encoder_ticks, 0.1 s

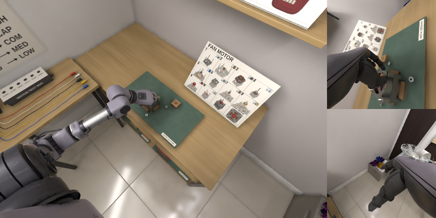R joints -3 7 135 -21 -100 67, 402 -362 246, 31 13 -94, 38 -92 0, 96, tips 15 -12 123, 26 105 124, 5 106 125, -16 106 122, -40 102 103. L joints -14 36 114 45 -48 -41, 448 376 104, 33 16 -93, -69 71 -13, 8, tips 14 -31 124, 22 -64 125, 5 -44 62, -12 -42 57, -27 -39 52. Torso joints 480. Base. Head 43 63. Camera 206 43 833, 33 31 -89, 68 -73 0
2014,2128,3580,1806,908,2806,96,15,-12,123,26,105,124,5,106,125,-16,106,122,-40,102,103,1886,2461,3341,2565,1504,1579,8,14,-31,124,22,-64,125,5,-44,62,-12,-42,57,-27,-39,52,480,0,0,2048,2540,2766

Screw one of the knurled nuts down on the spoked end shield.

2015,2128,3579,1806,908,2806,96,15,-12,123,26,105,124,5,106,125,-16,106,122,-40,102,103,1894,2304,3356,2216,1460,1841,8,15,-30,124,22,-64,125,5,-43,68,-12,-41,62,-27,-38,56,480,0,0,2048,2540,2766
